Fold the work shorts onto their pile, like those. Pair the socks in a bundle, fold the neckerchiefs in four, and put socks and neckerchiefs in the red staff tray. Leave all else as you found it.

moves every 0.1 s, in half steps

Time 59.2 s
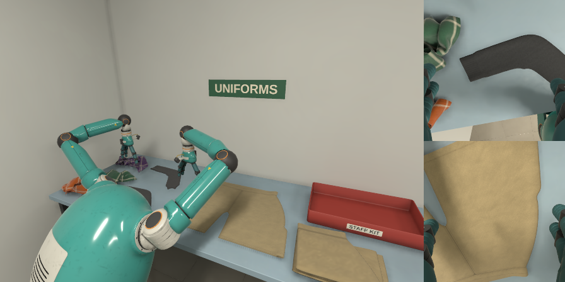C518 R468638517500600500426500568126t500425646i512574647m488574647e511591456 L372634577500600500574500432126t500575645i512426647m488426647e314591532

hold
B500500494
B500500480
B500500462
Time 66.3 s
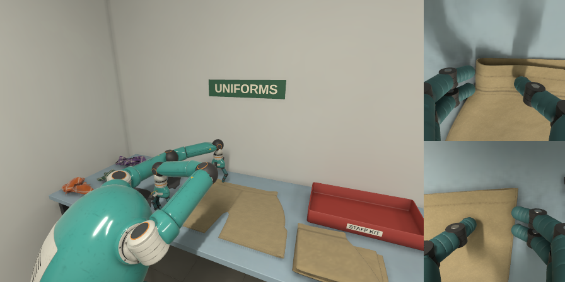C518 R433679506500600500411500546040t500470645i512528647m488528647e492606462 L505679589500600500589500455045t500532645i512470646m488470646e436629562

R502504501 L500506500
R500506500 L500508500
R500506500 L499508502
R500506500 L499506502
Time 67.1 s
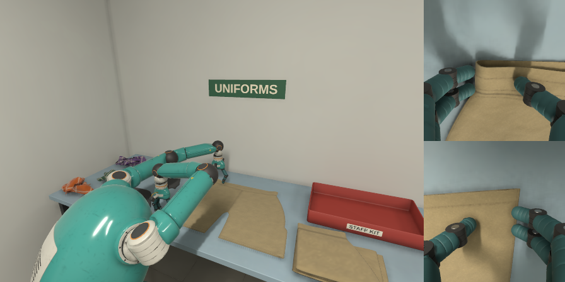C518 R433681506500600500411500546040t500470645i512528647m488528647e492607462 L505681589500600500589500455045t500532645i512470646m488470646e436630562

R500508500
Ri500501500
Rt500501500m500501500
R500506500
hold
Rm500501500
Lt500501501
Rt500504500i500497500m500497500 Lt500497501i500504500m500504500
Rt500505500i500496500m500496500 L500508500t500496500i500505500m500505500
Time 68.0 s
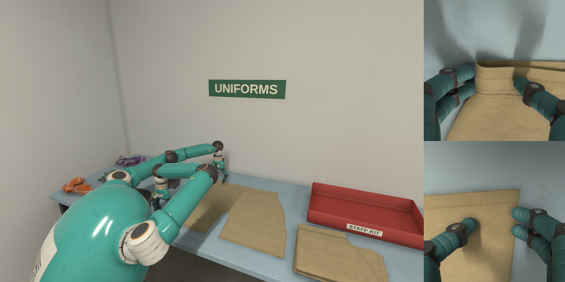C518 R433682506500600500411500546038t500472645i512527646m488527646e492607462 L505681589501600500589499455042t500531646i512471646m488471646e435630563

Rm500496500 Lt500495500
Rt500505500i500496500m500496500 Lt500495500i500505500m500505500
Rt500505500i500496500m500496500 Lt500495500i500505500m500505500
Rt500505500i500496500m500496500 Lt500495500i500505500m500505500
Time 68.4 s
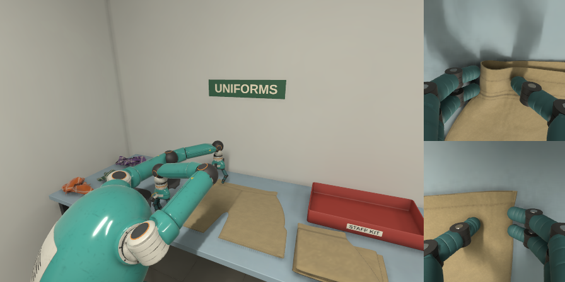C518 R433682506500600500411500546030t500476646i512522646m488522646e492607462 L505681589501600500589499455034t500527646i512477647m488476647e435630562

Rt500505500i500496500m500496500 Lt500495500i500505500m500505500
Rt500505500i500496500m500496500 L497508503t500495500i500505500m500505500
Rt500505500m500496500 Lt500495500i500505500m500505500
Rt500505500i500496501m500496501 Lt500495500i500505500m500505500
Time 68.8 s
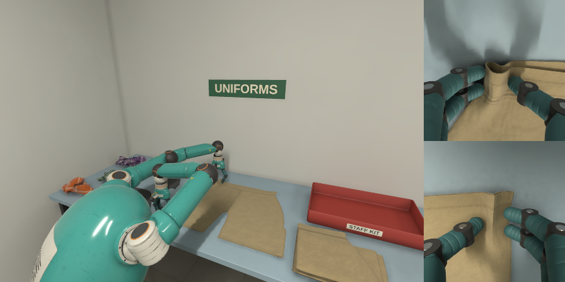C518 R434682506501600500411500546022t500480646i512518646m488518646e492607462 L505681589501600500589499455025t500524646i512482647m488481647e435630563

Rt500505500m500496501 Lt500495500i500505500m500505500
Rt500505500i500496500m500495500 Lt500495500i500505500m500505500
Rt500505500i500495500m500494500 Lt500495500i500505500m500506500
Rt500506500i500495500m500494500 Lt500495500i500505500m500506500
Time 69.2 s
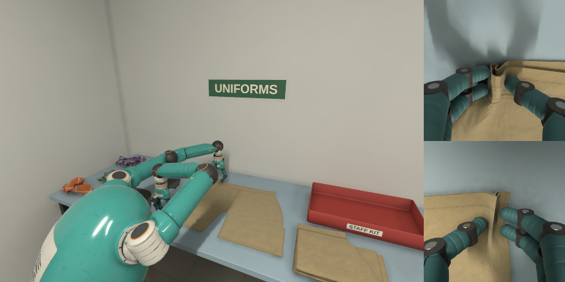C518 R433682506500600500411500546013t500484646i512514646m488513647e492607462 L505681589501600500589499455016t500520646i512487647m488486647e435630563

Rt500506500i500495500m500495500 Lt500495500i500505500m500506500
Rt500506500i500495500m500494500 Lt500495500i500505500m500506500
R498506499t500501500i500495500m500494500 Lt500495500i500506500m500507499
Ri500495500m500494499 Lt500501500i500506500m500507499
